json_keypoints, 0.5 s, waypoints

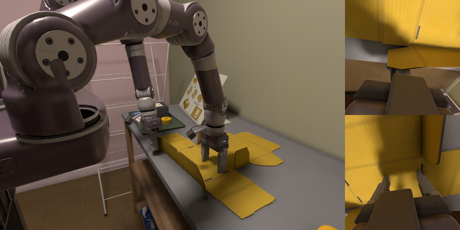R 498 -64 865, 0 0 -100, 0 -100 0, 75. L 358 132 882, 1 -22 -98, -4 -98 22, 0. Base. Camera 59 -542 1272, 47 82 -33, 86 -51 -3
{"right": {"points": [497.2, -64.1, 984.8, 497.7, -16.8, 864.8, 497.9, -111.3, 864.8]}, "left": {"points": [356.1, 158.0, 999.0, 357.5, 122.0, 884.0, 358.2, 141.5, 879.7]}, "base": [0.0, 0.0, 0.000]}

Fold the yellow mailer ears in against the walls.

{"right": {"points": [493.7, -66.0, 975.0, 493.0, -17.5, 855.4, 494.2, -112.6, 854.7]}, "left": {"points": [362.1, 163.6, 994.5, 363.8, 128.1, 879.4, 364.5, 147.6, 875.1]}, "base": [0.4, 0.2, 0.000]}
